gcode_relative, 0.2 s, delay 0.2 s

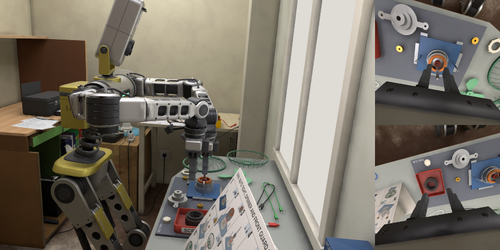R 427 -264 175, 0 0 -100, -5 100 0, 45. L 446 -42 103, 0 0 -100, -5 100 0, 28. Base. Camera 544 -1234 579, -14 96 -25, 99 16 4

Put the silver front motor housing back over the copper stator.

T1 G91 G1 X-1.3 Y1.8 Z-0.9
T2 G91 G1 X-2.3 Y12.2 Z19.8 A0.0 B-0.1 C13.2 S28.2
